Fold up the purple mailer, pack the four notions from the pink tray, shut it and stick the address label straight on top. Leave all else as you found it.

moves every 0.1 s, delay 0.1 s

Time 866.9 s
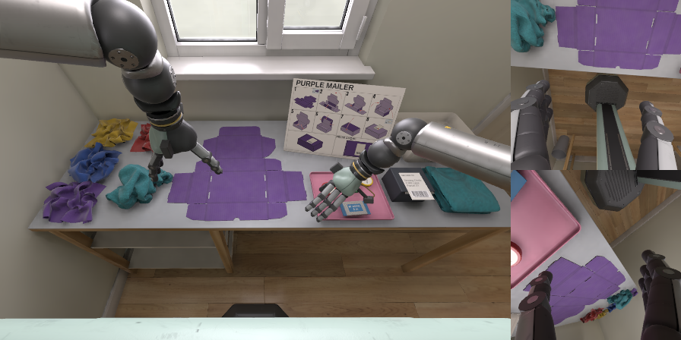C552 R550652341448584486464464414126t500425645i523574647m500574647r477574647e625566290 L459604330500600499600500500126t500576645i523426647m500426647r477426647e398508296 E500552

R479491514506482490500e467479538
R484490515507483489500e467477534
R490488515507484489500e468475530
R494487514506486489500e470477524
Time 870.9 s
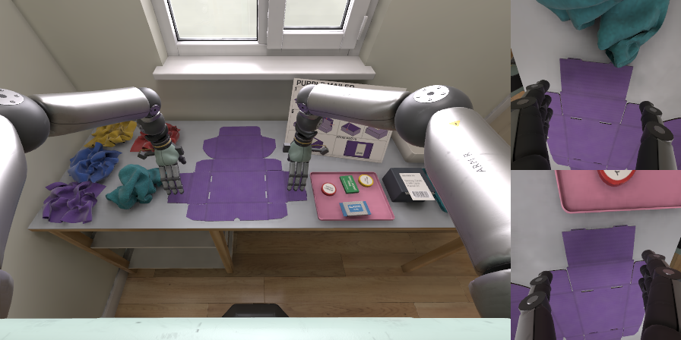C552 R536662373490599489503489401126t500425645i523574647m500574647r477574647e574557320 L431663369510599489497511599126t500576645i523426647m500426647r477426647e406554313 E500552

hold
hold
hold
R501500499
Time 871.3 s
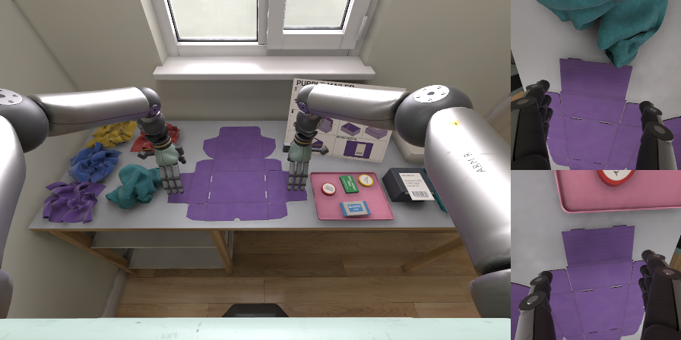C552 R536662373490599489503490401126t500425645i523574647m500574647r477574647e574557320 L431663369510599490498511599126t500576645i523426647m500426647r477426647e405554313 E500552

R501500499 L501498498
R501500498
hold
hold
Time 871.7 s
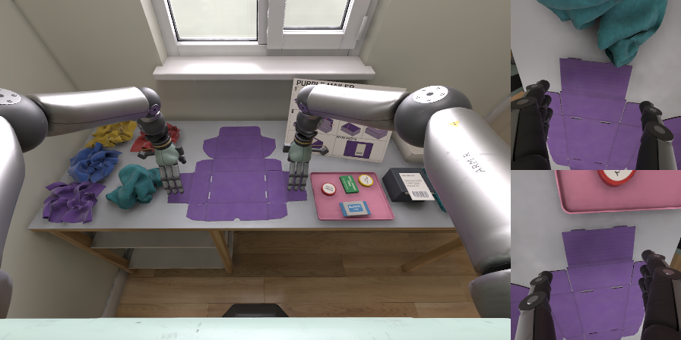C552 R536662373490599489503490401126t500425645i523574647m500574647r477574647e574557320 L431663369510599490498510599126t500576645i523426647m500426647r477426647e405553313 E500552

hold
R501512496 L503512497
R501524493500501500500 L505525496
R501526493 L504527495
R500520495 L503521496
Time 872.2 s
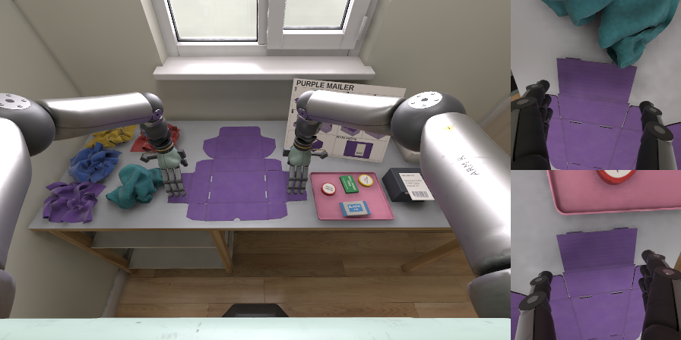C552 R536669372490599489502489401126t500425645i523574647m500574647r477574647e573562320 L432670369510599489498511599126t500576645i523426647m500426647r477426647e407559314 E500552

R500514494 L502516495
R500508492 L501510493
R501504487 L500506489500501499500
R501503482 L500504484
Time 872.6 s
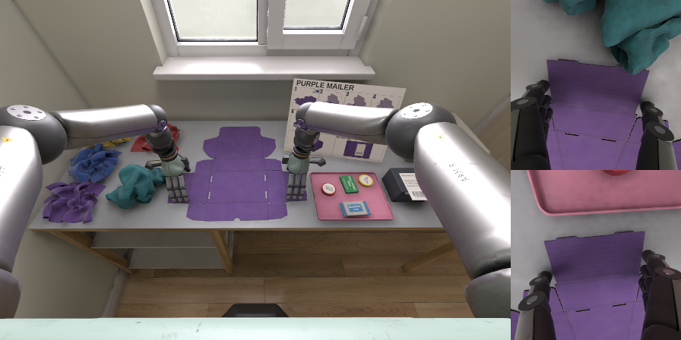C552 R536675369490599490502491400126t500421643i523574647m500574647r477574647e575564319 L432675367511599492498509600126t500580643i523426647m500426647r477426647e406561313 E500552

R501502476t500504502 L501503478t500495502
R501502470 L501502472t500493503
R501501467t500507503 L500502469t500491504
R501501466498501500500t500508504e517498495 L500502468t500490505e487497493
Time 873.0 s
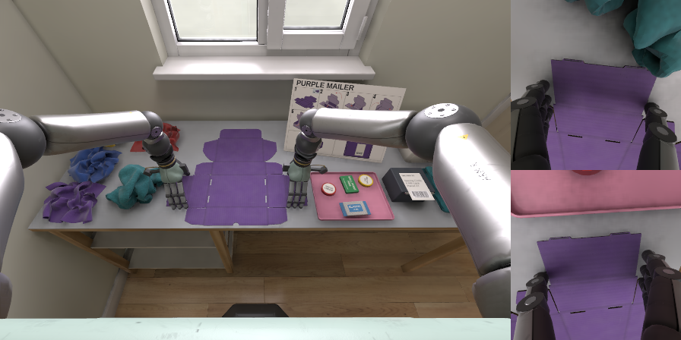C552 R536675358490599491502491400126t500420643i523574647m500574647r477574647e585563317 L433676357511599492498508600126t500581642i523426647m500426647r477426647e397560308 E500552

R501501467t500509504 L500502468t500489505
R501502467t500509504 L499502468t500488505
R501502467t500509504 L499503467497501500500t500488505
R501502467497500501500t500509504 L500503467t500487505
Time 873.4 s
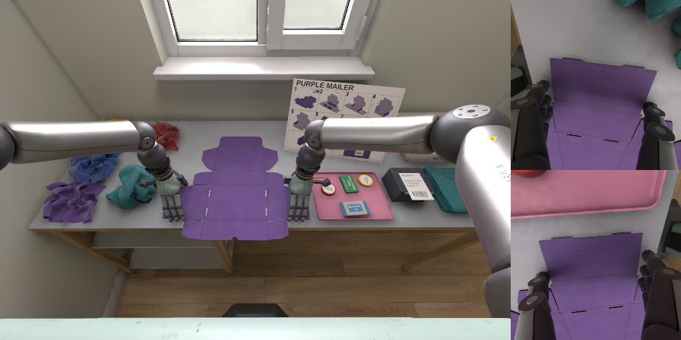C552 R536675347490599492501492400126t500421644i523574647m500574647r477574647e593562314 L433676347511599493499507600126t500579643i523426647m500426647r477426647e389558303 E500552

R501502472t500510504 L500503471t500487505
R501502476 L500503474t500487505
R501502482t500510504 L499503479t500487505
R501499486t500510503 L499502483t500487505
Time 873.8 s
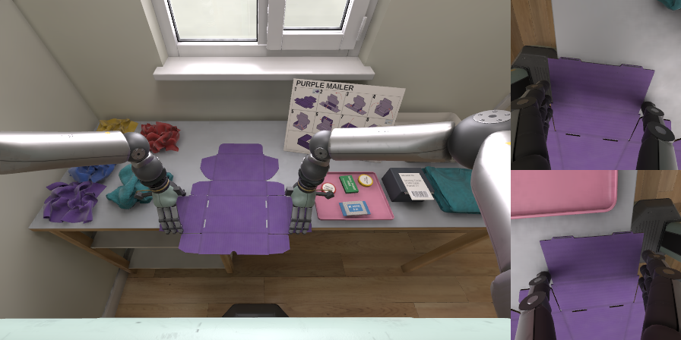C552 R536674338489599492501492400126t500423645i523574647m500574647r477574647e598563312 L433675337511599493499507600126t500578644i523426647m500426647r477426647e384558299 E500552

R499490491497502499500 L499493489t500487505
R495480496498504499500 L500482494496500499500t500487505
R484481499499512498500t500499500 L503474504496499494500t500492503
R472489497500521497500t500494498e480501509 L506473512495497488500t500505498
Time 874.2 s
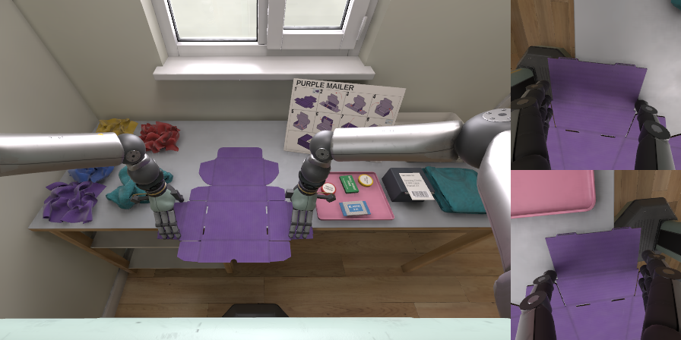C552 R533668335490599491491490401125t500431647i523574647m500574647r477574647e598561312 L433669335515598490499511599122t500566649i523426647m500426647r477426647e381555296 E500552

R464497496501526497500t500493498e471506512 L509476519492494481500t500509497
R460500497501528496500 L511479525491492476500t500510496
R459500497501530496500 L511479528491492473500
R459499497501530496500 L511479528492492472500
